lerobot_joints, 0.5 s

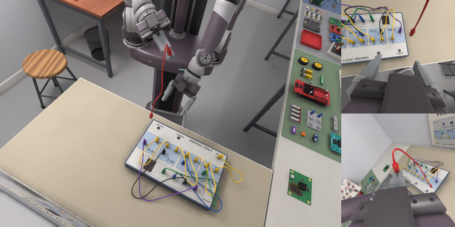R joints -16 -16 3 132 93 30 -82, 396 20 423, 61 69 -40, 56 -73 -39, 3. L joints -14 -17 46 121 104 11 -119, 389 67 175, 48 -31 -82, -53 -85 0, 90. Torso joints 727. Base. Camera 860 64 806, -56 0 -83, -19 97 12
{"right_j1.pos": -15.6, "right_j2.pos": -16.1, "right_j3.pos": 2.9, "right_j4.pos": 132.1, "right_j5.pos": 92.5, "right_j6.pos": 29.8, "right_j7.pos": -82.3, "right_grip.pos": 3, "left_j1.pos": -13.8, "left_j2.pos": -17.4, "left_j3.pos": 45.9, "left_j4.pos": 120.7, "left_j5.pos": 104.1, "left_j6.pos": 10.8, "left_j7.pos": -119.4, "left_grip.pos": 96, "t1.pos": 727.3, "forward.pos": 0.0, "left.pos": 0.0, "turn_left.pos": 0.0}

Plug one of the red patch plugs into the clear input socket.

{"right_j1.pos": -15.6, "right_j2.pos": -16.0, "right_j3.pos": 3.0, "right_j4.pos": 132.1, "right_j5.pos": 92.5, "right_j6.pos": 29.8, "right_j7.pos": -82.3, "right_grip.pos": 0, "left_j1.pos": -13.5, "left_j2.pos": -17.5, "left_j3.pos": 46.1, "left_j4.pos": 120.6, "left_j5.pos": 104.1, "left_j6.pos": 10.9, "left_j7.pos": -119.5, "left_grip.pos": 96, "t1.pos": 727.3, "forward.pos": 0.0, "left.pos": 0.0, "turn_left.pos": 0.0}
